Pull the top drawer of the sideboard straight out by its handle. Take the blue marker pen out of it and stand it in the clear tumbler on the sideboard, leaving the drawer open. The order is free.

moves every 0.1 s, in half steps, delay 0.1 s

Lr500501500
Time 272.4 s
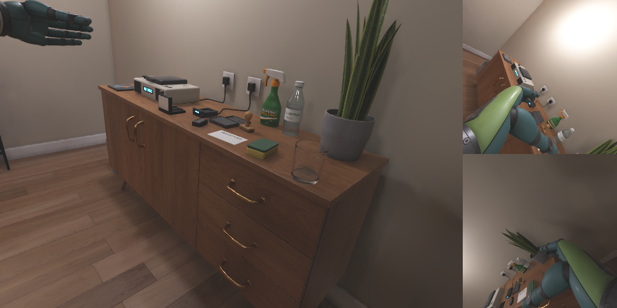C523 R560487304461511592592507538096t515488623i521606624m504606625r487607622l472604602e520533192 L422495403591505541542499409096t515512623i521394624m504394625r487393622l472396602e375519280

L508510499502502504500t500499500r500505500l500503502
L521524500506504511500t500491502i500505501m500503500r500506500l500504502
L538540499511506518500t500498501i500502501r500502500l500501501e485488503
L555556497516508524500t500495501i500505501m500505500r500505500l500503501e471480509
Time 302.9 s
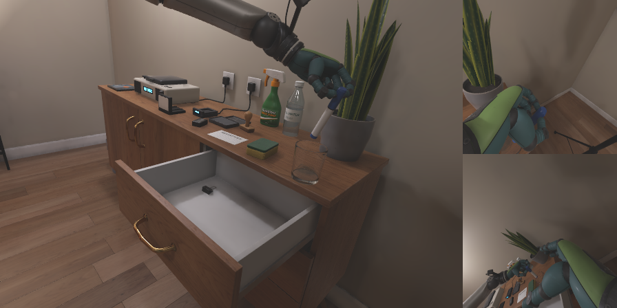C523 R560487304461511592592507538096t515488623i521606624m504606625r487607622l472604602e520533192 L558520383530567433408502460007t518469606i519439608m506455563r490457556l478458551e442468386

hold
L502498501500498500500
hold
L500500500
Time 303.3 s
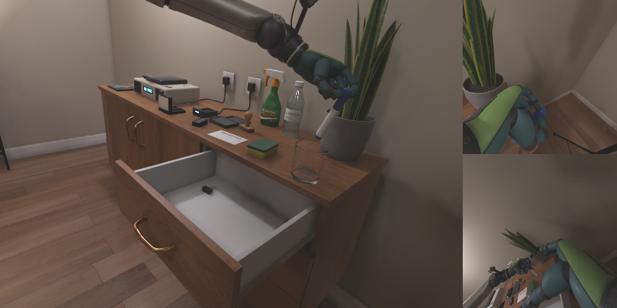C523 R560487304461511592592507538096t515488623i521606624m504606625r487607622l472604602e520533192 L561520384533566432410500456007t518469606i519439608m506455563r490457556l478458551e445469385

L498504499
L499514502
L500526506
L499542510
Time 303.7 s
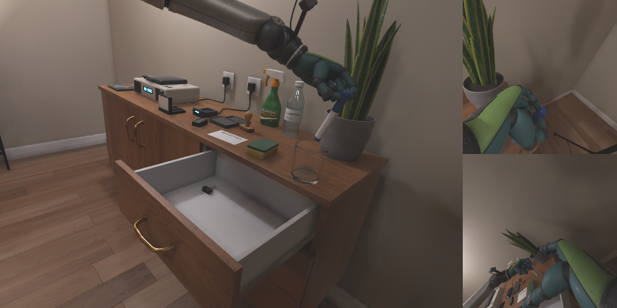C523 R560487304461511592592507538096t515488623i521606624m504606625r487607622l472604602e520533192 L561522384533566432410500456007t518469606i519439608m506455563r490457556l478458551e445470385

L497558513
L493568515
L491570516
L493564515
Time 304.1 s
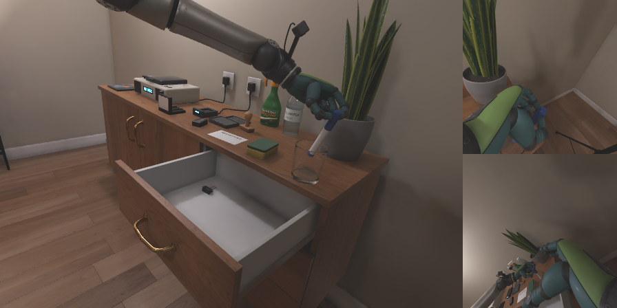C523 R560487304461511592592507538096t515488623i521606624m504606625r487607622l472604602e520533192 L560535387533566432410500456007t518469606i519439608m506455563r490457556l478458551e447478382

L492556512
L495534506
L497518503500500500500t501496498i501508496
L502508501t500499500i500503499e504514493
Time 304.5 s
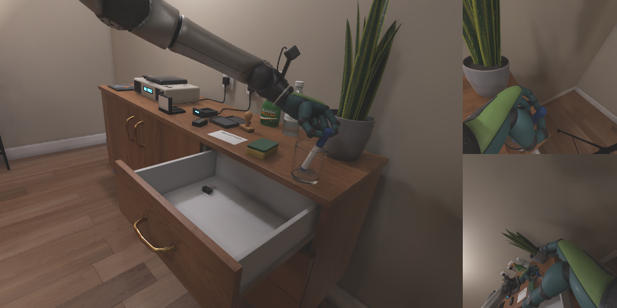C523 R560487304461511592592507538096t515488623i521606624m504606625r487607622l472604602e520533192 L559544389533566432410500456007t518469606i519439608m506455563r490457556l478458551e449486379

Lt500501500i500499500
Lt499501500
L499500502t499502499i500498499
Lt500503500i500498500
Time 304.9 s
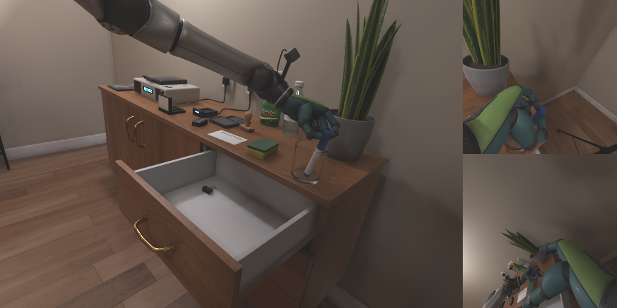C523 R560487304461511592592507538096t515488623i521606624m504606625r487607622l472604602e520533192 L559545389533566432410500457009t518470607i518437609m506455563r490457556l478458551e450487378

Lt499506500i499493500m500501502r500501501l500501501
Lt499507500i499492500m500501505r500501502
Lt499505500i499494499m500500506r500502506l501502505
Lt500502500m500500506r500501504l501501504
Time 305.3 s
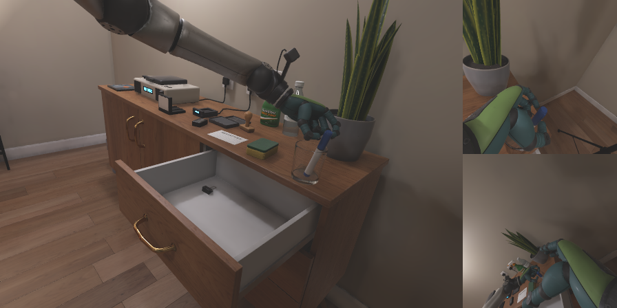C523 R560487304461511592592507538096t515488623i521606624m504606625r487607622l472604602e520533192 L559545390533566432410500457019t517477606i517430608m506456566r490458557l478459552e450487378

Lm500500505r500501506l501502504
Lm500501505r500501505l500501504
L498490506r500502503l500500504
L494478510r500500502l501500502
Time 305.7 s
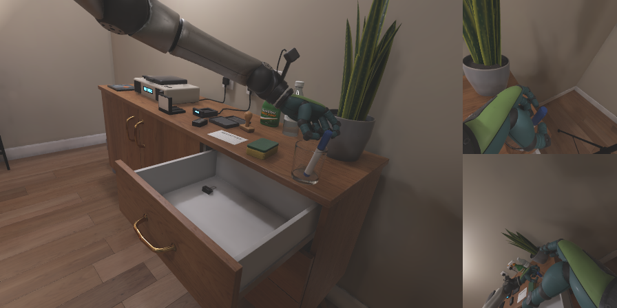C523 R560487304461511592592507538096t515488623i521606624m504606625r487607622l472604602e520533192 L559545390533566432410500457021t517478606i517428608m506456573r490460565l478461558e450487378

L488462514r500500501l501500501
L478452510t499502500i499498500
L464448493
L451452468t500502500i500498500e423462528
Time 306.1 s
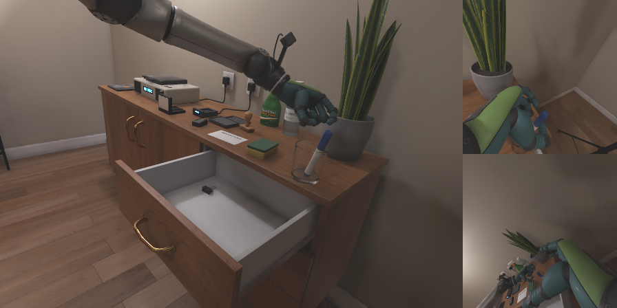C523 R560487304461511592592507538096t515488623i521606624m504606625r487607622l472604602e520533192 L555537392533566432410500456022t516479606i517427608m506456574r490460566l479461559e445484381

L443454453t500502500i500498500e414458526
L441456446t500502500i500498500e418458519
L442458445t500502500i500498500e423460513
L442458447t500502500i500498500e430462508
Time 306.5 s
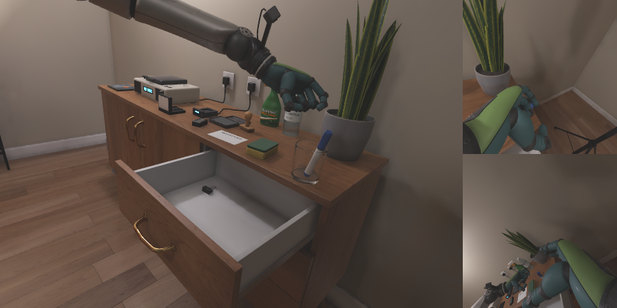C523 R560487304461511592592507538096t515488623i521606624m504606625r487607622l472604602e520533192 L543527382533566432410500456026t516481606i517425608m506456574r490460566l479461559e428475386

L453466457e446468504
L467476468
L485488484
hold
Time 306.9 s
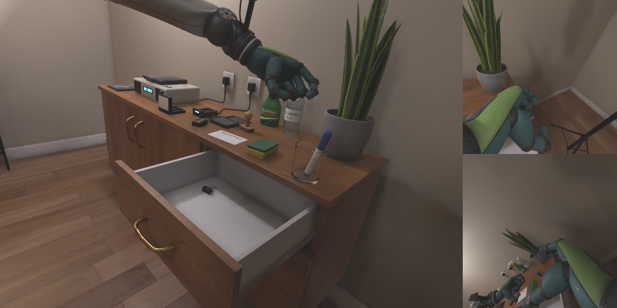C523 R560487304461511592592507538096t515488623i521606624m504606625r487607622l472604602e520533192 L534521373533566432410500456028t516483607i517423608m506456574r490460566l479461559e416468387

L500500500
hold
hold
hold
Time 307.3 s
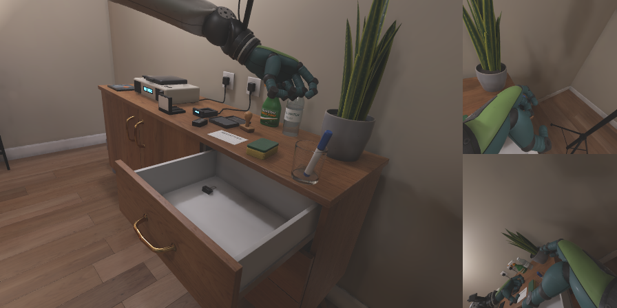C523 R560487304461511592592507538096t515488623i521606624m504606625r487607622l472604602e520533192 L534520373533566432410500456028t516483607i517423608m506456574r490460566l479461559e415467387

hold
hold
hold
hold
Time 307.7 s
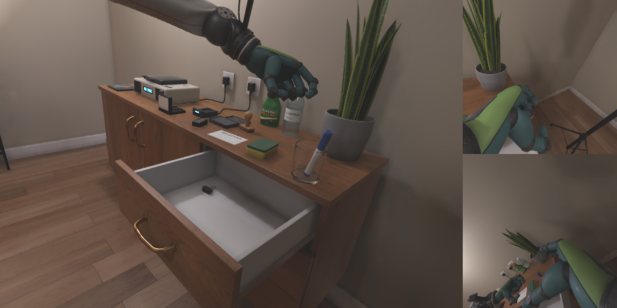C523 R560487304461511592592507538096t515488623i521606624m504606625r487607622l472604602e520533192 L534520373533565432410500457028t516483607i517423608m506456574r490460566l479461559e415468387

done
